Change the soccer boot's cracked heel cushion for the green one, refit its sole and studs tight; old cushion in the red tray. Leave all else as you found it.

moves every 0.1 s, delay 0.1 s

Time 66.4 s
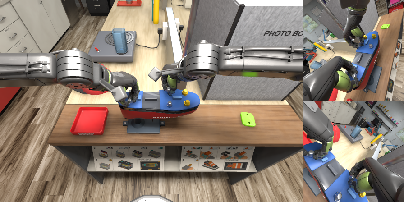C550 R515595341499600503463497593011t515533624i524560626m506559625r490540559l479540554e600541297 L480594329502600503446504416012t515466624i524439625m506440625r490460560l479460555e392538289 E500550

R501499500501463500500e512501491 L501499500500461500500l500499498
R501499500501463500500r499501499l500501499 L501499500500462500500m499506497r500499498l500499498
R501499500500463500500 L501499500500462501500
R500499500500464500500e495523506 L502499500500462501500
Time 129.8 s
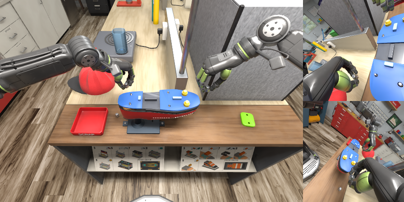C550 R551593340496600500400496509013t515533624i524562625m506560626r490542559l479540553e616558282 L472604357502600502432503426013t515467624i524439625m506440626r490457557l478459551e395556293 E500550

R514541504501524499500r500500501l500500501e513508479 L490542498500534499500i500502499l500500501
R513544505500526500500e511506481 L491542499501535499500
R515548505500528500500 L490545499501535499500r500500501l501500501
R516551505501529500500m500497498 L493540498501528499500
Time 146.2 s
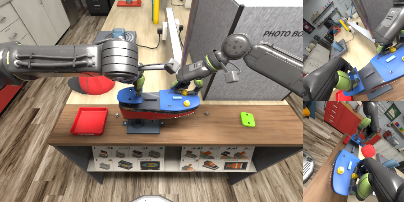C550 R530600339500600499401500516005t517533607i518563608m507543568r490540561l479540555e609561289 L489587334500600503501503400004t518466624i517439626m506455563r490457556l478458551e412545304 E500550

R499490499i506472479m500500497r500501497l500501498
R499491498
R499495498t504524485i507471478m500501497l500501498
R500495499
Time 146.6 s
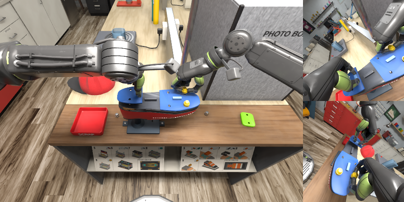C550 R530598339499600500401499516002t518536603i518563608m507543565r490541558l478541553e609560289 L489587334500600503501503400004t518466624i517439626m506455563r490457556l478458551e412544304 E500550

R500495500t504523486r499501499l500501498
R499495499
R499493498
R499492498m500501499r500502499
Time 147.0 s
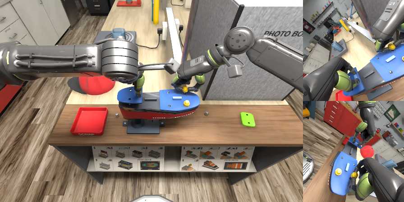C550 R530596340499600500401499516002t518536604i518563608m507544563r490542556l478542551e609560289 L489587334500600503501503400004t518466624i517439626m506455563r490457556l478458551e412545304 E500550

R499491499
R499491499 Lt501481493
R500492499
R500495499
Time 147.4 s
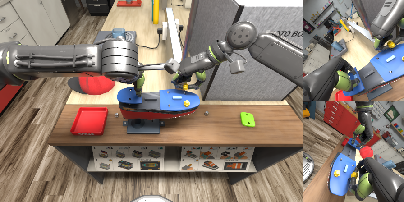C550 R530592339499600500401499516003t519536604i518563608m507545562r490543556l478542551e609559289 L489587334500600503501503400004t518466624i517439626m506455563r490457556l478458551e412545304 E500550

hold
R499498499t502523487i507471477
hold
hold
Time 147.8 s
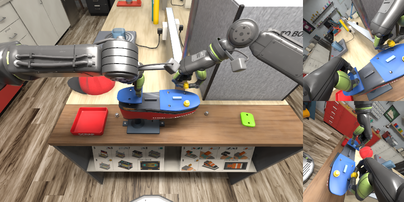C550 R530591339499600500401499516003t518536604i518563608m507545562r490543556l478542551e609558290 L489587334500600503501503400004t517466624i517439626m506455563r490457556l478458551e412545304 E500550

hold
R509497501500506500500t503520490i506474481
R521496503500514500500t502516493i505477484m500500499r500500499
R535503505500523500500t502512496i504480488r500501499l500501499
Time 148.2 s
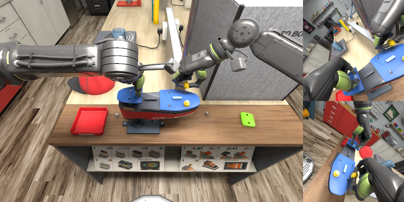C550 R531591340499600500402500519003t517536604i518563608m507545562r490543556l478542551e610558289 L489587334500600503501503400004t517466624i517439626m506455563r490457556l478458551e412545304 E500550

R545514506500529500500t501508498i503484491m500501499r500501498e527498468
R544529506500529499500t501505499i502488493m500500499r500501499
R538541506500526499500t501504499i502491495m500500501
R534547506500523500500r500500501l500499501
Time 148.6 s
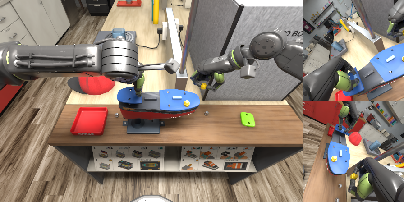C550 R548597343500600500416500555006t517532607i518561608m507546561r490544554l478543550e620557277 L489587334500600503500503400004t517466624i517439626m506455563r490457556l478458551e412545304 E500550

R534548506501522500500t500505498i501494496
R533548505501522499500t500505498i500494497
R533547504500522499500t500504498i500495497r500499501l501500501
R532546505500521500500i501495498m500499501
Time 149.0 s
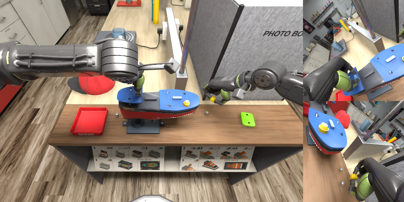C550 R563618346500600500440500580007t517531607i518561607m507546562r490544555l477542550e624563267 L489587334500600503500503400004t517466624i517439626m506455563r490457556l478458551e412545304 E500550

R528543504501519500500m500499502
R518535502501513499500i501496498r500499501l501499501e498509500
R508525501501506499500
R501516501501502500500m500500501r500500501l500499501
